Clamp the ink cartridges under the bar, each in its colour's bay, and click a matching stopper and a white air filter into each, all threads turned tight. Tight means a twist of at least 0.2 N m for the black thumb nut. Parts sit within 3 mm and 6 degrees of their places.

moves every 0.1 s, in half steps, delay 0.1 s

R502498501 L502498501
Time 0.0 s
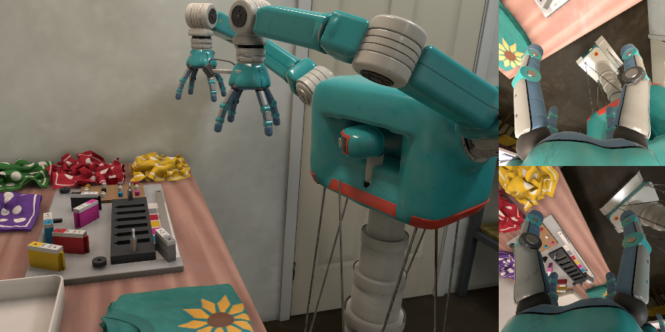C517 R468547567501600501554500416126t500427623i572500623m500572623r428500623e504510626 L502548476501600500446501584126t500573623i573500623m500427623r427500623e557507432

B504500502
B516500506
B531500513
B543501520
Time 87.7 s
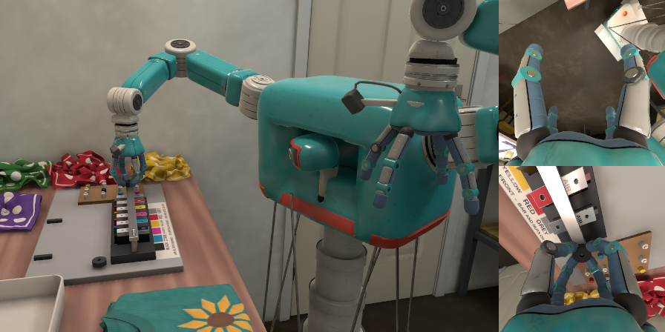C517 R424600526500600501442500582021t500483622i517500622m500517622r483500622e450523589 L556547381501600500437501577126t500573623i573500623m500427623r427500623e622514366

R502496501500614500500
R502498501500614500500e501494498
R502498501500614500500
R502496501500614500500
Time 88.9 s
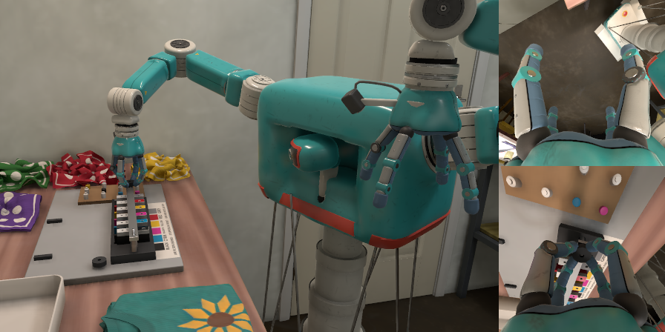C517 R423600527499600502594501467021t500483622i517500622m500517622r483500622e450522588 L556547381501600500437501577126t500573623i573500623m500427623r427500623e622514366

R502498501500612500500
R502498501500614500500
R502498501500616500500
R502496501500606500500
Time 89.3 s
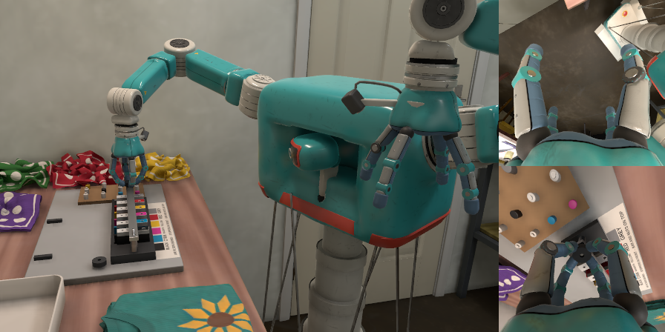C517 R423600527500600502537502407021t500483622i517500622m500517622r483500622e450522588 L556547381501600500437501577126t500573623i573500623m500427623r427500623e622514366

R502496501500566500500
hold
R502496501500504500500
hold
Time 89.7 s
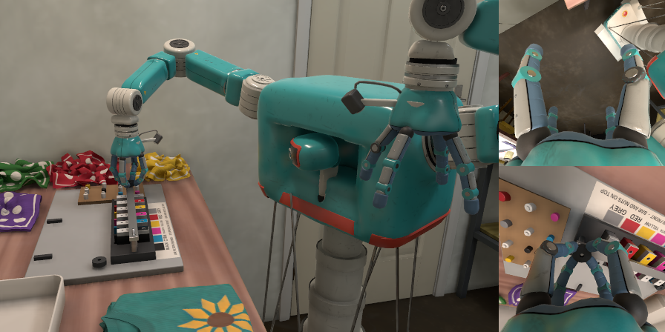C517 R424600527500600502487502401021t500483622i517500622m500517622r483500622e450522588 L556547381501600500437501577126t500573623i573500623m500427623r427500623e622514366

Rt500512494i484501492m500482491r517501491
R502498501500496500500t500504499i494500498m500493498r506500498
R502498501500494500500t500499500i501500500m500501500r499500500
R502498501500492500500t500498500i502500500m500502500r498500500
R500498500500484500500t500497499i503500499m500503499r497500499
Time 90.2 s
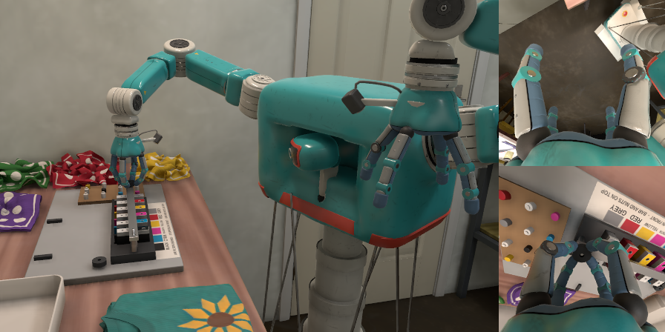C517 R424600527500600502490502401023t500482623i518500623m500519623r481500623e450522588 L556547381501600500437501577126t500573623i573500623m500427623r427500623e622514366

R500498500500448500500t500496500i504500500m500504500r497500500
R500498500500410500500t500496500i505500500m500504500r496500500
R500496500500392500500t500496501i504500501e501494498
R502498501500388500500m500502500
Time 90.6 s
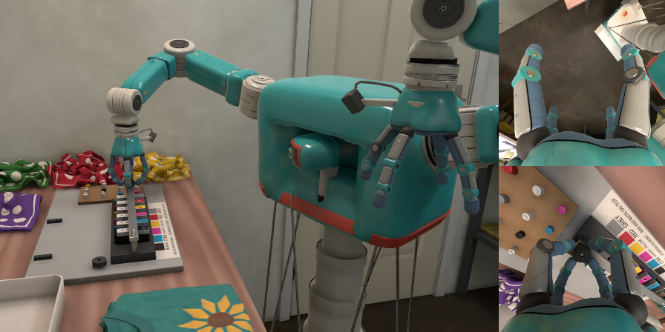C517 R423600526500600502527502404031t500478623i522500622m500523623r478500623e450523588 L556547381501600500437501577126t500573623i573500623m500427623r427500623e622514366

R500496500500388500500
R500498503500388500500r499500500
R500498500500386500500
R503498500500386500500
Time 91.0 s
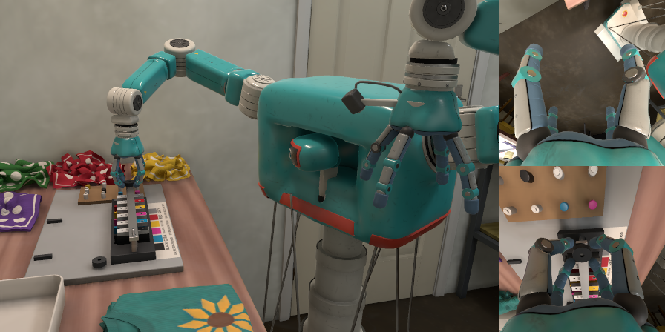C517 R423600527499600502589502455035t500476623i524500623m500524623r476500623e450522588 L556547381501600500437501577126t500573623i573500623m500427623r427500623e622514366

R502496501500388500500
R502496501500388500500
R502498501500386500500
R500498500500386500500e501494498
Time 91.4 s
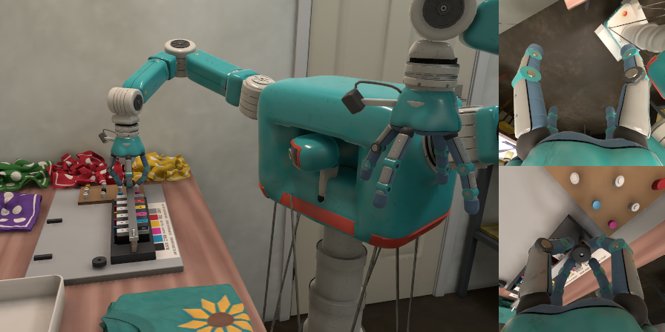C517 R424600527499600502593500536035t500476623i524500623m500524623r476500623e450523589 L556547381501600500437501577126t500573623i573500623m500427623r427500623e622514366

R500498500500386500500
R501496498498386499500
R502498501500386500500
R500498503499388502500
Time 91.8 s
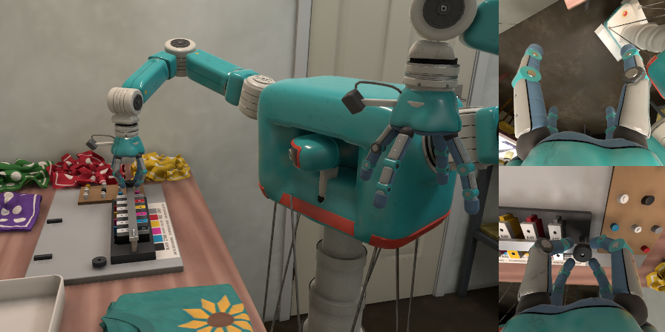C517 R424600526500600501534499594035t500476623i524500623m500524623r476500623e450522588 L556547381501600500437501577126t500573623i573500623m500427623r427500623e622514366

R500496500500388500500
R500496500500386500500
R500498500500386500500
R502498501500388500500
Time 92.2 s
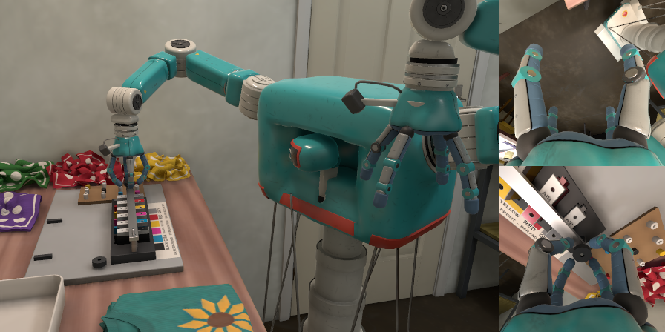C517 R423600526500600500453500588035t500476623i524500623m500524623r476500623e450523589 L556547381501600500437501577126t500573623i573500623m500427623r427500623e622514366

R502498501500386500500
R502498501500386500500e500494497
R502498501500388500500
R500496500500388500500
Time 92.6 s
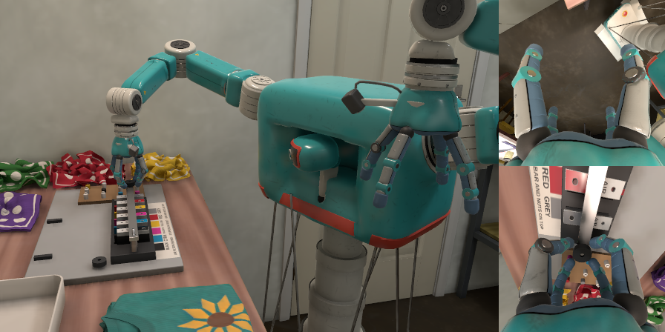C517 R424600526501600501403501524035t500476623i524500623m500524623r476500623e450523588 L556547381501600500437501577126t500573623i573500623m500427623r427500623e622514366

R500498503500386500500
R502498501500386500500
R502498501500386500500
R502498501500392500500
